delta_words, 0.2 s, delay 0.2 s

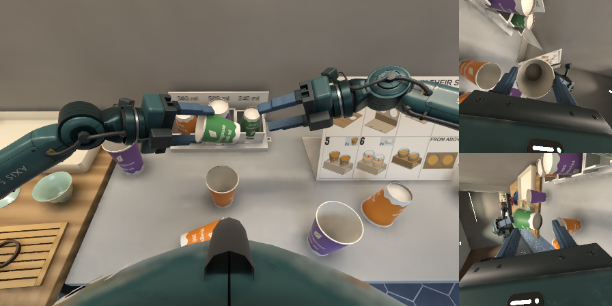R 85 294 359, -90 41 13, 43 86 26, 65. L -59 303 344, 82 37 42, 39 -92 6, 70. Base. Head 0 49. Camera 554, 0 75 66, 100 0 0

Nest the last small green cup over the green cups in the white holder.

R right 1 up 19 near 34 tipnear 8 cw 4 tipleft 15 L right 17 up 29 near 21 tipaway 2 cw 6 tipright 16 close 1 B500500500 E500500
